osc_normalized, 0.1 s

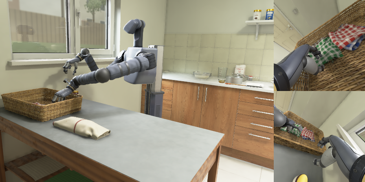R 529 -251 242, 23 10 -97, 90 36 25, 50, tips 15 14 124, 23 79 125, 7 79 125, -10 40 66, -22 39 59. L 643 22 49, 26 1 -97, -80 -56 -22, 30, tips 15 -24 124, 24 -69 125, 6 -70 125, -10 -40 66, -22 -39 60. Base. Camera 702 1490 463, -40 -90 -21, -92 40 4

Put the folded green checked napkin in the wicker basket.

[0.000, 0.000, 0.000, 0.000, 0.000, 0.000, -0.05, 0.000, 0.000, 0.000, 0.000, 0.000, 0.000, 0.000, 0.000, 0.000, 0.000, 0.000, 0.000, 0.000, 0.000, 0.000, -0.019, -0.006, 0.032, -0.004, 0.009, -0.013, 0.37, 0.000, 0.000, 0.000, 0.000, 0.000, 0.000, 0.000, 0.000, 0.000, 0.000, 0.000, 0.000, 0.000, 0.000, 0.000, 0.000, 0.000, 0.000]
